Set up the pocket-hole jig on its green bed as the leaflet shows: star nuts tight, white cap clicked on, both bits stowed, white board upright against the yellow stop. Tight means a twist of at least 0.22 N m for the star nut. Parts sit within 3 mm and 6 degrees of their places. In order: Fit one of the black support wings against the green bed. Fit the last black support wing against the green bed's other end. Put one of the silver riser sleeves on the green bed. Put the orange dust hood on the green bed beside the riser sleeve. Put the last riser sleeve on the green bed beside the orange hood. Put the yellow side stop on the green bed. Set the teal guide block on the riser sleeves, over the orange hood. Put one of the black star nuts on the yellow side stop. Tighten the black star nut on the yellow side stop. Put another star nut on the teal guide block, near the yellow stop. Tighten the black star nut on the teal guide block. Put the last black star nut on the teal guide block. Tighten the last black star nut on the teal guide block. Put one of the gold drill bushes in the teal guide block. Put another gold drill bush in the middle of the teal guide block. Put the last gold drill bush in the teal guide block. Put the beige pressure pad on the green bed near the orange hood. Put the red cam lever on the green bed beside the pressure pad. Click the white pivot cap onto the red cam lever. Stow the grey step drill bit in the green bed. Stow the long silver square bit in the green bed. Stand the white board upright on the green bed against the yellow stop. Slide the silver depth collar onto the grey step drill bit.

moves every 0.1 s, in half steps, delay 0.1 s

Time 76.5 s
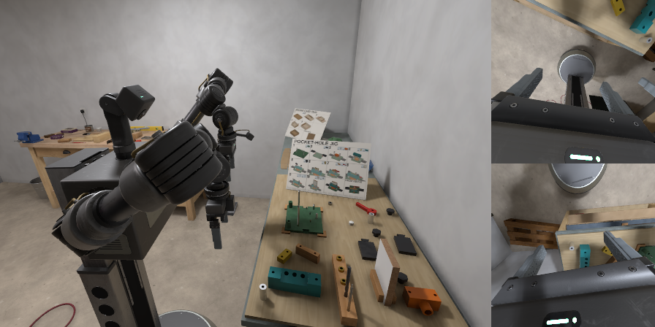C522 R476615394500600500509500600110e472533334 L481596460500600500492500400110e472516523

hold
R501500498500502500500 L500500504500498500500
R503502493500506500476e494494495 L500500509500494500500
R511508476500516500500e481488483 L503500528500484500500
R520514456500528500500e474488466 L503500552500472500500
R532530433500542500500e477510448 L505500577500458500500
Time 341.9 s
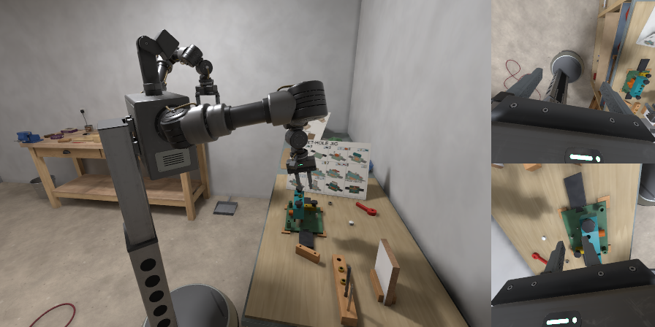C522 R559618455516599496409517537038e539526404 L451554579500600500589500455110e397478614

R532500348508548510500
R533506346508550510500e444524378
R531528349507548510500e448530402
R529554355507546510500e454536422
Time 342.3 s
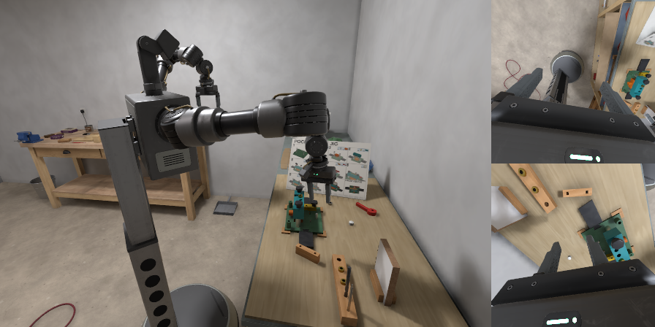C522 R564618430509600498422508562049e529530380 L451554579500600500589500455110e397478614

R525586367504542511500e468546446
R524602384503538508500
R520610408501530507500
R515606432500522504500
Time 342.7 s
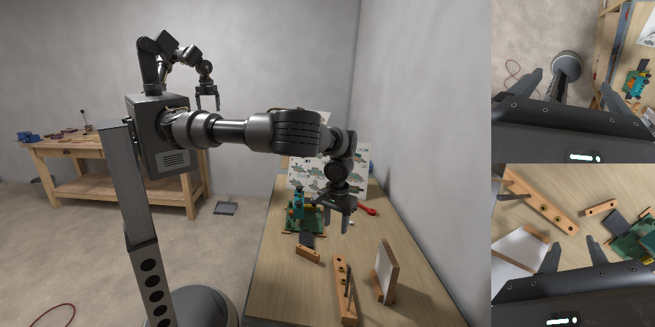C522 R569634406502600499441502580049e525539373 L451554579500600500589500455110e397478614

R510592458499512502500
R505572478500506500500
R501546494
R500526500
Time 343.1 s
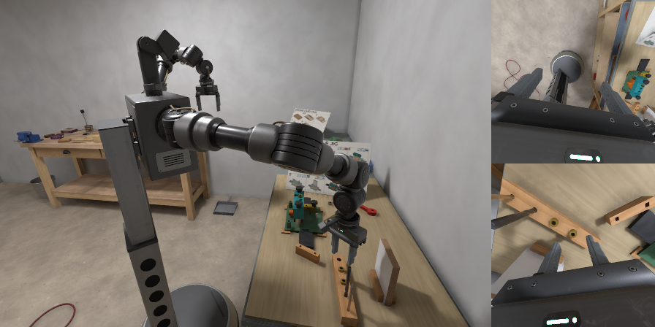C522 R571651398499600500447500585049e527546375 L451554579500600500589500455110e397478614

R500510500
hold
R500500500
hold
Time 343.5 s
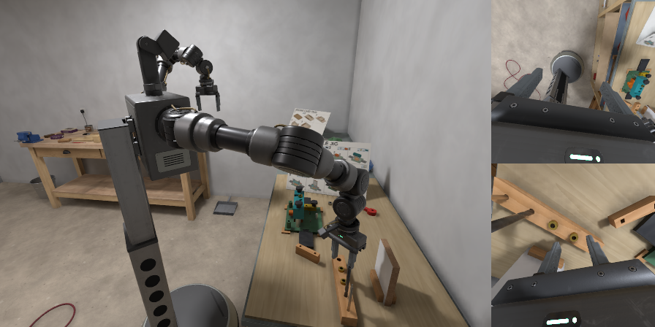C522 R571653398500600500447500585049e527547375 L451554579500600500589500455110e397478614

hold
R500504504
R500510504
R500524504
R500532500500500500482
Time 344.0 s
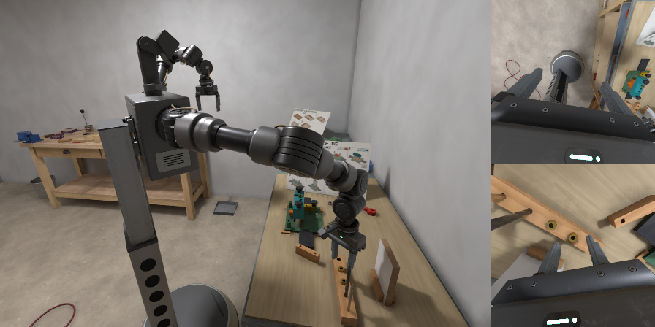C522 R571655398500600500447500585049e527548376 L451554579500600500589500455110e397478614

R500534500
R500530500
R500522500
R500512500
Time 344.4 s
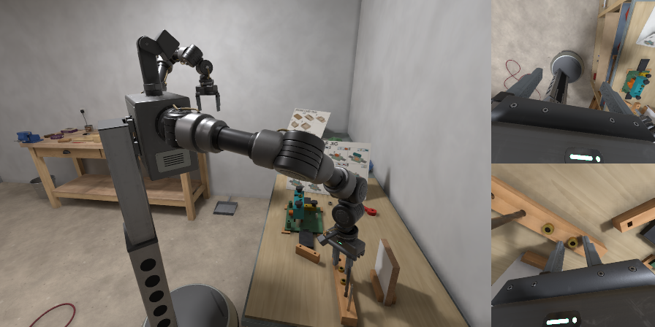C522 R571661399500600500447500585031e529551378 L451554579500600500589500455110e397478614

hold
hold
R500500500500500500469
hold
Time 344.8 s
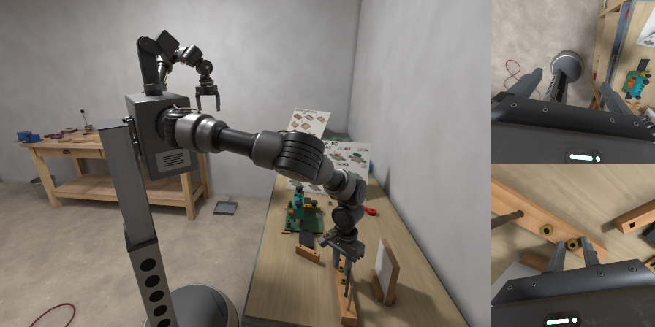C522 R571661399500600500447500585019e529551379 L451554579500600500589500455110e397478614

hold
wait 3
R498490499
R498476499
R499446502
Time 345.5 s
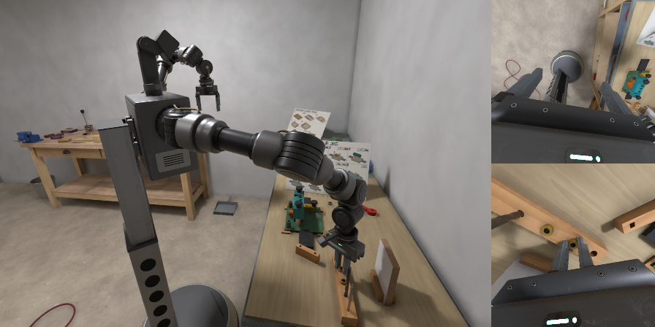C522 R571660398500600500447500585018e528550378 L451554579500600500589500455110e397478614

R500418504
R503396521501494498500
R507388543499488497500
R512390580498474495500
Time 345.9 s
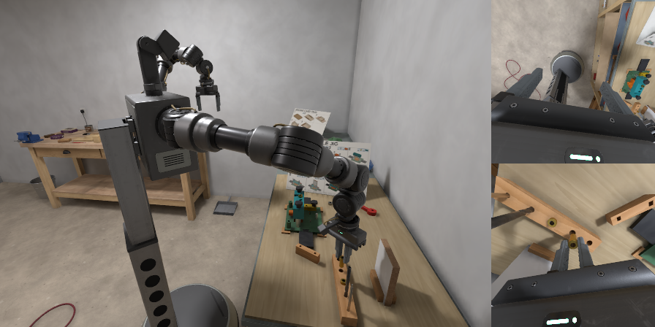C522 R571645401501600500445500584018e525543373 L451554579500600500589500455110e397478614

R513398611496464494500e527450541
R510424638495456491500e541454565
R504452651493452490500
R491480654492450490500
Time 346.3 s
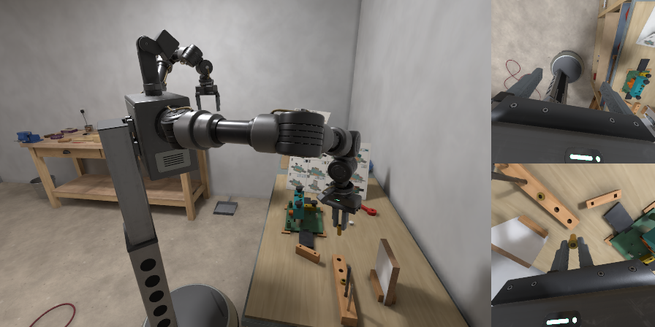C522 R573628421506600498428506569018e532535384 L451554579500600500589500455110e397478614

R483492653492448490500
R470498649492448490500e543484609
R461498645492448490500
R450500640490450489500
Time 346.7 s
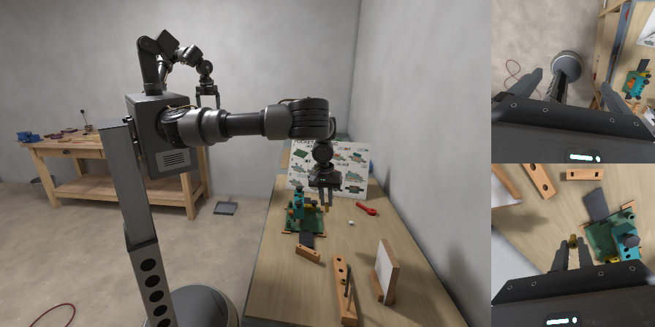C522 R570626450514599496410515541018e540532404 L451554579500600500589500455110e397478614

R442500632489454491500
R441500616491458491500
R444498600490464493500e508488607
R452500577492472494500
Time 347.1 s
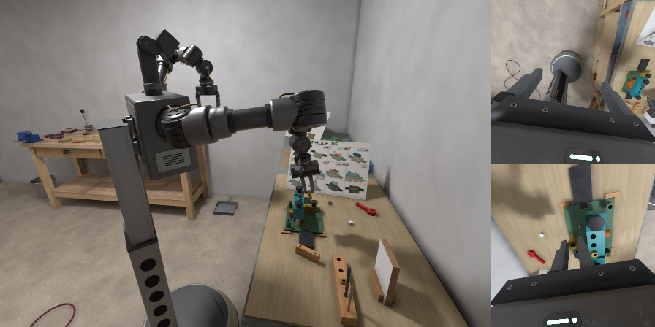C522 R559626474522597495403522511018e544531426 L451554580500600500589500455110e397478614

R464504556493478497500
R481520531496486498500
R495534515
R505534504500498500500
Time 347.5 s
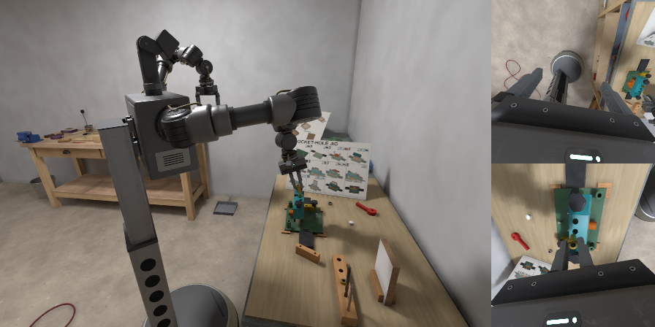C522 R553629484525597494403525497018e544533436 L451554579500600500589500455110e397478614

R504524500
hold
hold
hold
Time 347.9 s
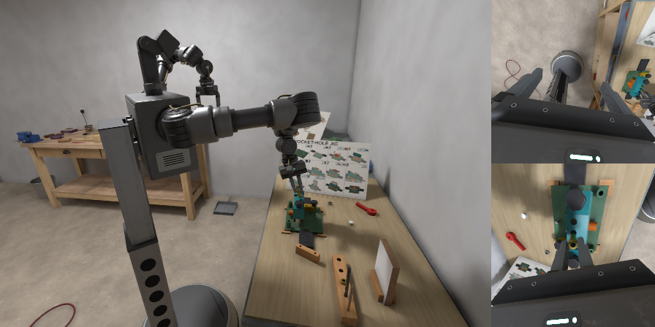C522 R554632484525597494403525497018e544535437 L451554579500600500589500455110e397478614

hold
hold
hold
R501502498
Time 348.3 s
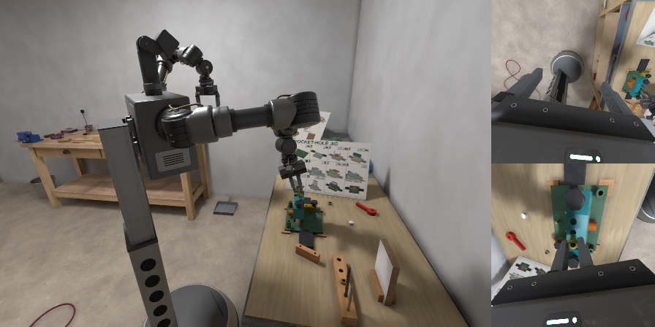C522 R553632484525597494403525497018e544535437 L451554579500600500589500455110e397478614

R502506496
R502510496
R502512496499498497500
R503512499
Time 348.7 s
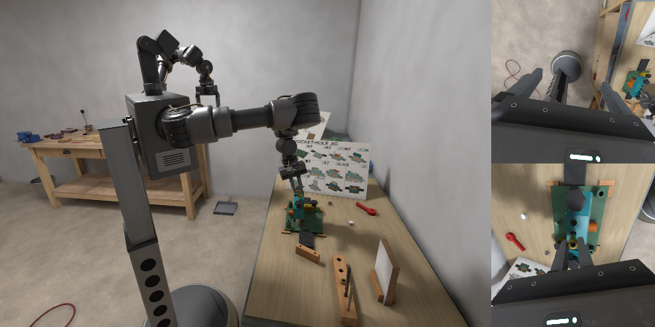C522 R554634483525597494403525497018e544536437 L451554579500600500589500455110e397478614

R503510499
R503508499
R503508499
R503510499
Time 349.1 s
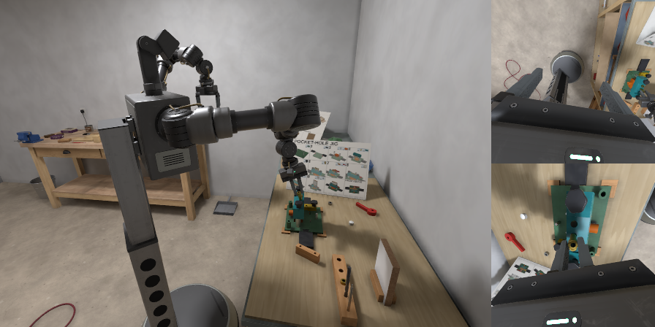C522 R554636483526596494403526496018e544537437 L451554579500600500589500455110e397478614

R503512499
R503512499
R503512499
R503512499
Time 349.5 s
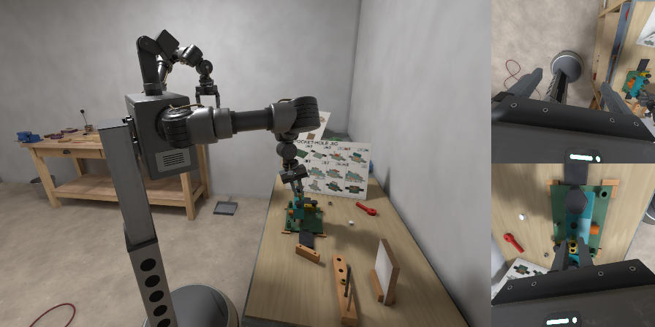C522 R555638483526596494403526496018e544539437 L451554579500600500589500455110e397478614

R503512499
R503512499
R503512499
R503512499
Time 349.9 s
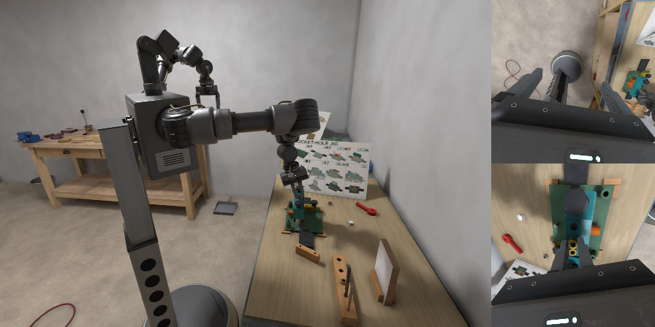C522 R556640483526596494403526496018e544541437 L451554579500600500589500455110e397478614

R503512499
R503512499
hold
hold
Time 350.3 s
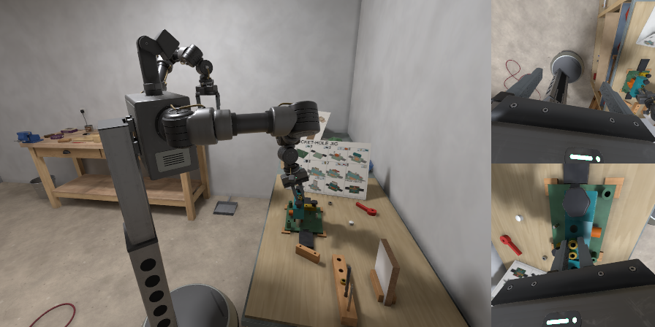C522 R556643483526596494403526496018e544542437 L451554579500600500589500455110e397478614

hold
R500500500500500500515
hold
hold
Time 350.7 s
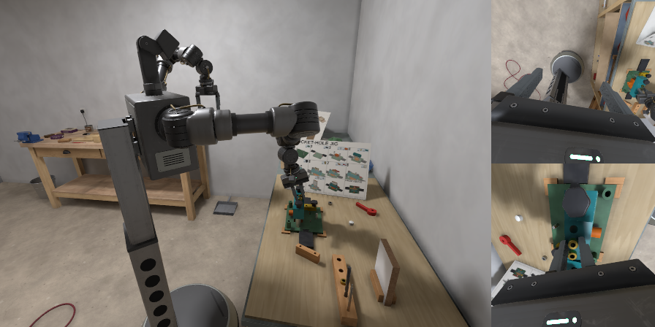C522 R556643483526596494403526496033e544542437 L451554579500600500589500455110e397478614

hold
R499496497
R498486495
R494462480501502503500e500464476
R491432456502504505500
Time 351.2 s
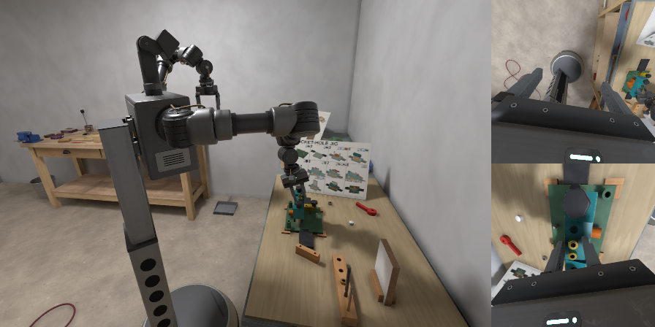C522 R556640482526596494403526496033e544540436 L451554579500600500589500455110e397478614

R492414422504508506500
R498418389505510509500
R506438360504510511500
R518468345503512512500
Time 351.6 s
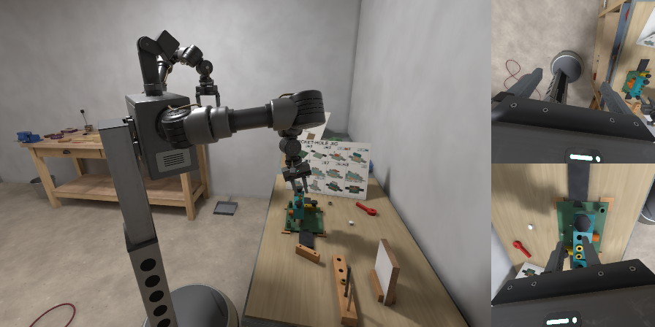C522 R555625463521598495402521502033e542530413 L451554580500600500589500455110e397478614

R524490342505512513516e450500339
R527500343506512511500
R527500343504512511500
R525500344504512511500
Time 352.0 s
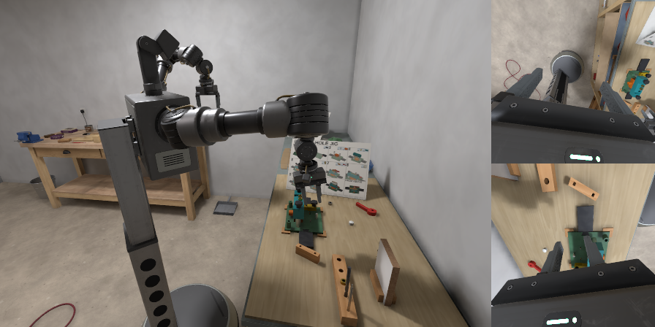C522 R560624437514599497401514509049e531532384 L451554579500600500589500455110e397478614

R525506344503512512500
R526516345503512512500
R525540358502512510500e455520444
R523572372501510507500e475530469
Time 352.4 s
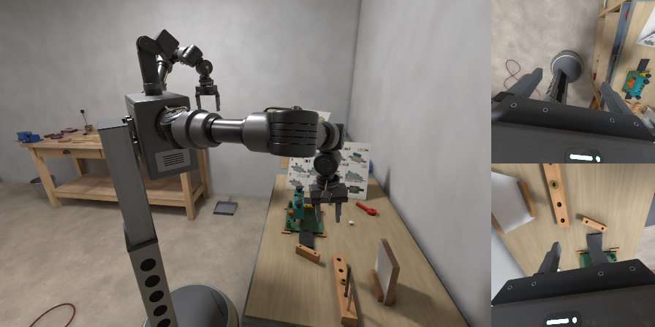C522 R565626408505600499402505517049e520537368 L451554579500600500589500455110e397478614

R519594396499508506500e492540488
R512604420499506506500
R511596448
R507578470500502500500
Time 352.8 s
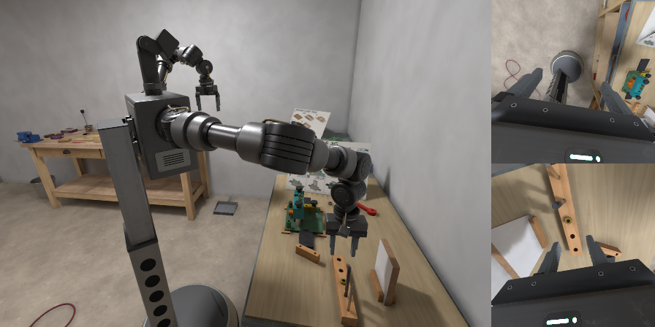C522 R568643389500600500402500522049e520544367 L451554579500600500589500455110e397478614

R504554486
R500532496
hold
R499504502
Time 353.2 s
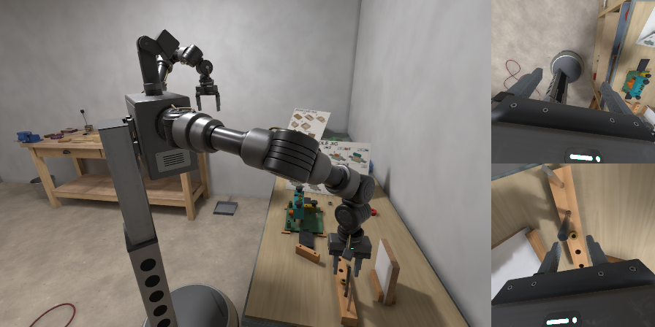C522 R568653386500600500403500523049e522547369 L451554579500600500589500455110e397478614

hold
hold
R500500500
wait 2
R499504497
R497510497501500503500
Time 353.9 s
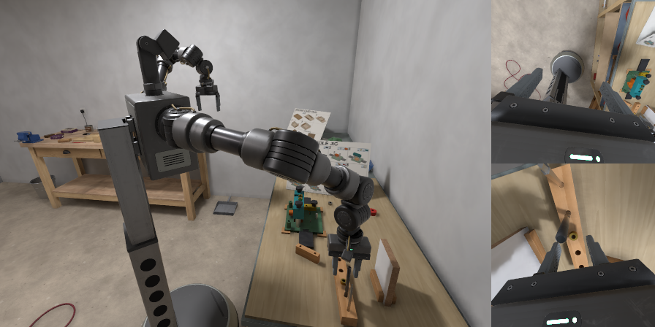C522 R569653386501600500403501523049e522547369 L451554579500600500589500455110e397478614

R497522497
R498532499502500501482
R499534502500500500500
R499530502
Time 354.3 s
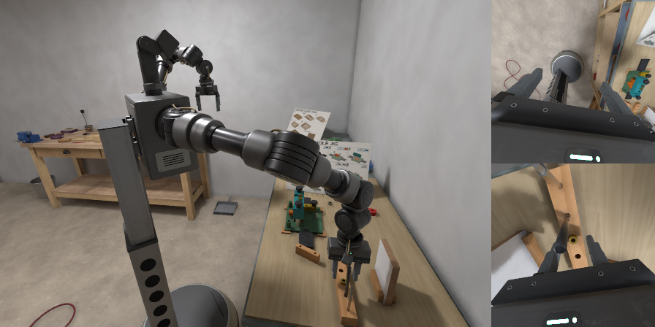C522 R568658386500600500403500523047e523550371 L451554579500600500589500455110e397478614

R500518500
R498510499
hold
hold
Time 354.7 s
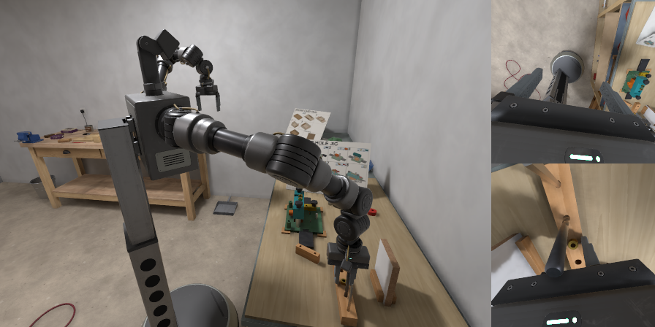C522 R568661386500600500403500523031e524551372 L451554579500600500589500455110e397478614

R500500500
R500500500500500500469
hold
R500500500
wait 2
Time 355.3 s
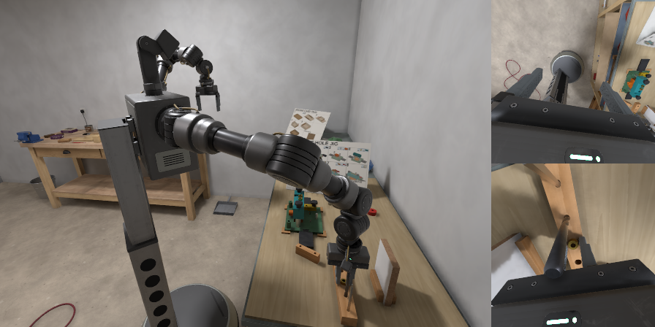C522 R568661386500600500403500523018e524551372 L451554579500600500589500455110e397478614

hold
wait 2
R500492500
R500478500
R500450500
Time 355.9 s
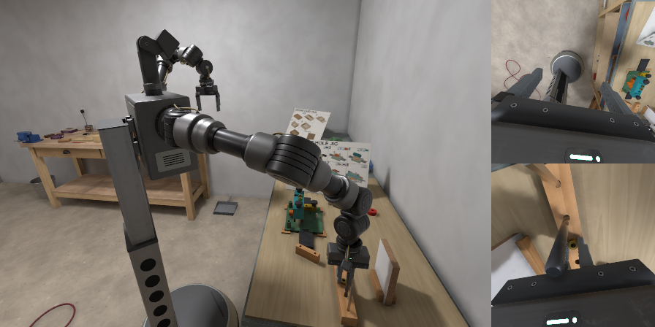C522 R568659386500600500403500523018e523550371 L451554579500600500589500455110e397478614

R499424502
R498402510
R495392522500500500500
R489388548499500497500
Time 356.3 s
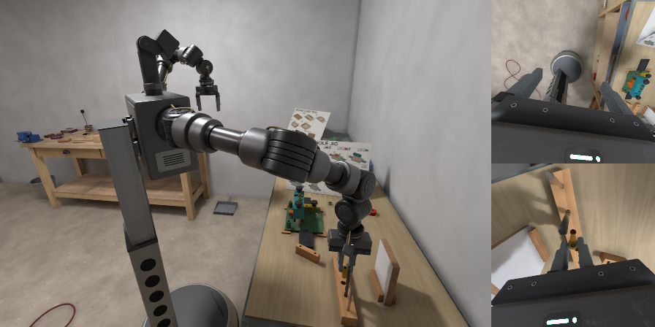C522 R568643388500600500403500523018e519544366 L451554579500600500589500455110e397478614

R484388578498500495500
R476394610497500492500
R473402633497500492500
R470426644498500490500e543454555
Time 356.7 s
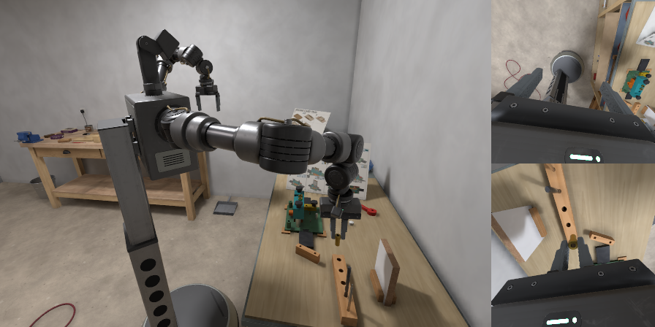C522 R564623405506600499403506523018e519538366 L451554579500600500589500455110e397478614

R468454648498500490500e555444573
R468478648498500490500e562446592
R467492650498500490500e567460609
R468498648498500490500e565470622
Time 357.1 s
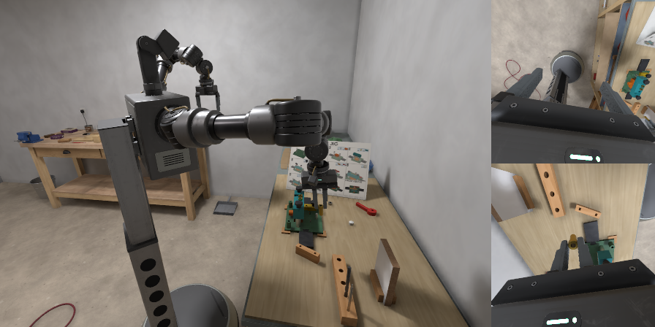C522 R558617436514599496404514523018e530529382 L451554579500600500589500455110e397478614

R465500649499500488500e562474640
R468500644499500488500e550464650
R468500637498500490500e540466654
R475506618497500492500e528480638
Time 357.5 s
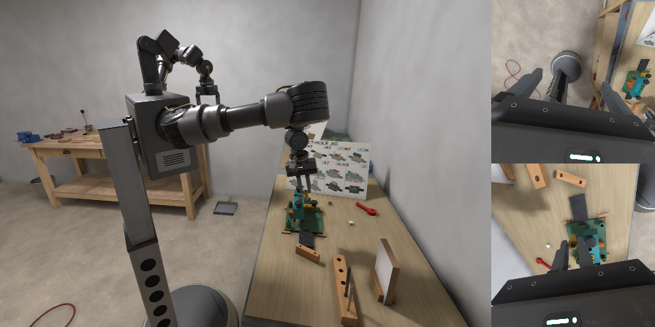C522 R552617463521598495405521523018e540523409 L451554579500600500589500455110e397478614

R481516599499500493500e519502618
R494540572499500493500e514524590
R504558550e511540567
R510564526e509544539
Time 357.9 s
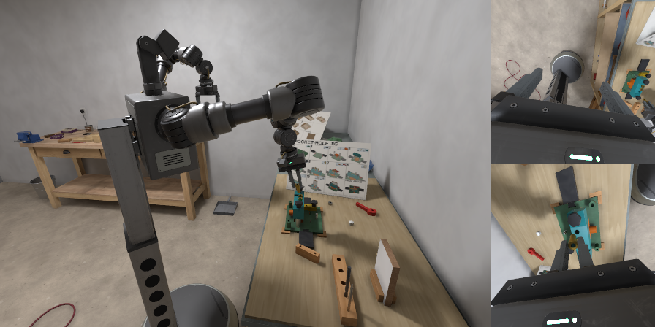C522 R550625476524597493406525523018e543526429 L451554579500600500589500455110e397478614

R511556514501500498500
R507538503
R504520502
hold
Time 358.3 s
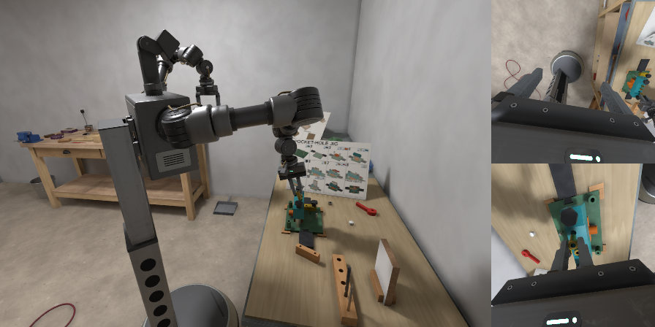C522 R552632477525597494406526523018e544532432 L451554579500600500589500455110e397478614

hold
hold
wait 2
R501502498
R501506498500498500500
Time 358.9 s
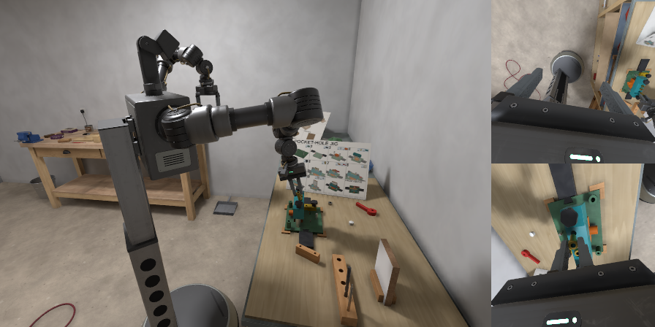C522 R552632477525597494406526523018e544532432 L451554579500600500589500455110e397478614

R502512496
R502512496
R501512498
R503510499
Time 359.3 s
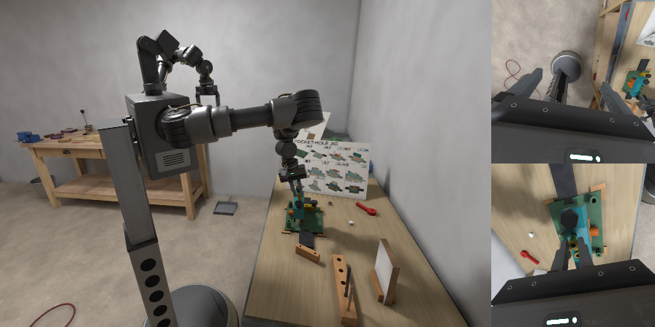C522 R552634477525597494406526522018e544534431 L451554579500600500589500455110e397478614

R502510501
R503510499
R503510499501500498500
R503510499
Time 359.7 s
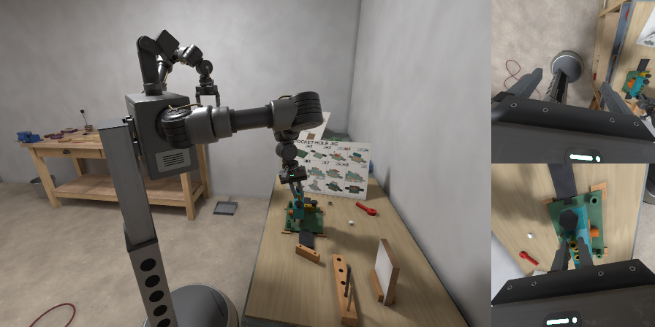C522 R553636477525597494406526522018e544535431 L451554579500600500589500455110e397478614

R503512499
R503512499
R503514499
R503512499
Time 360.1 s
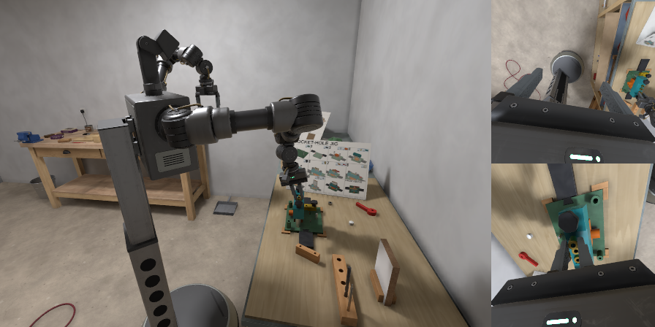C522 R553639476525597494406526522018e544537431 L451554579500600500589500455110e397478614

R503512499
R504510500
R503512499
R503512499
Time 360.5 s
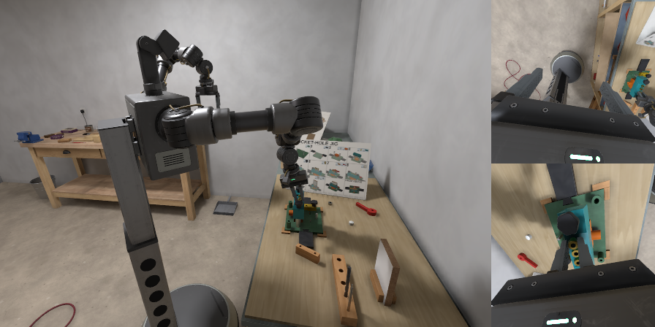C522 R554641476525597494406526522018e544539432 L451554579500600500589500455110e397478614

R503512499
R503508499
R503504499
hold
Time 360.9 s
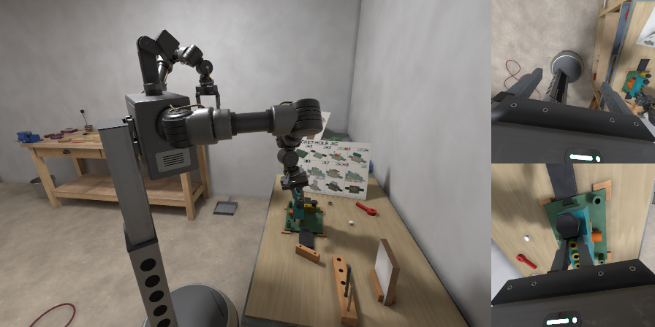C522 R554642476525597494406526522018e544540432 L451554579500600500589500455110e397478614

hold
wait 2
R500502500500500500515
hold
hold
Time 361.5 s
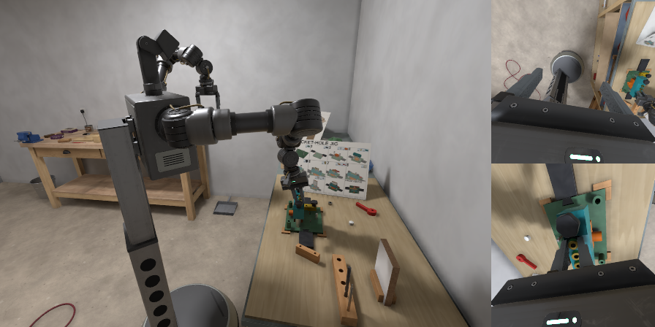C522 R554642476525597494406526522018e544540431 L451554579500600500589500455110e397478614

hold
R500498500
R497492501
R496482500
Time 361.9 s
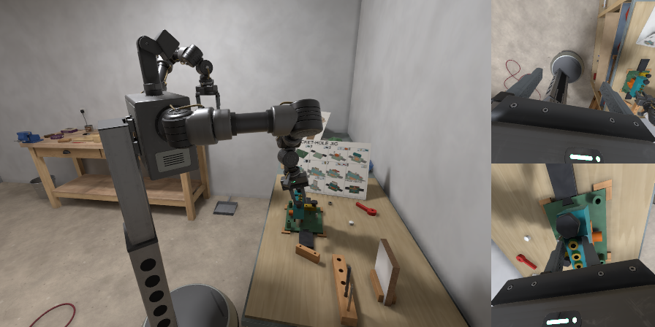C522 R554642476525597494406526522033e544540431 L451554579500600500589500455110e397478614

R489456500499498502500
R481426494499494502500e496442485
R477414472498482505500e492430459
R482420439493466510500
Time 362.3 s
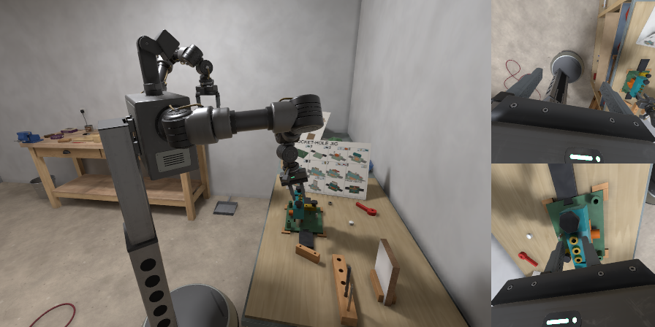C522 R552631475525597495405525518033e544531428 L451554579500600500589500455110e397478614

R491446399491448516500
R500474368491432520517
R507506349492422523500
R509528346494418524500
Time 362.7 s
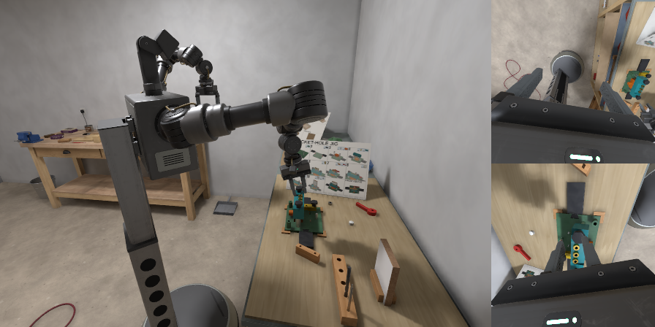C522 R551624457517599497403516484033e539527402 L451554580500600500589500455110e397478614

R507556358495422522500e448556362
R506584375498430519500e453576395
R504602399499444513500
R504608423500456509500
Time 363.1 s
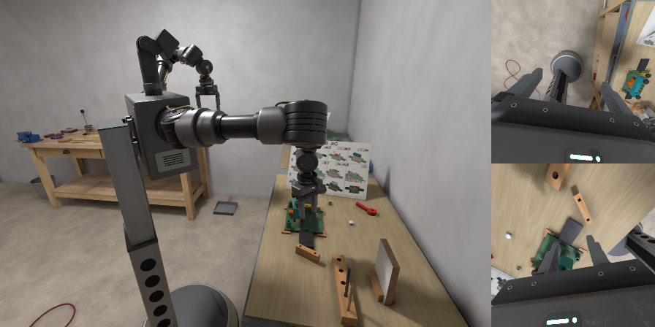C522 R552638428503600500423502437050e530539380 L451554579500600500589500455110e397479614

R504592452500472504500e489550486
R502576470501484503500e498546499
R501548487e498530499
R499526497500498500500
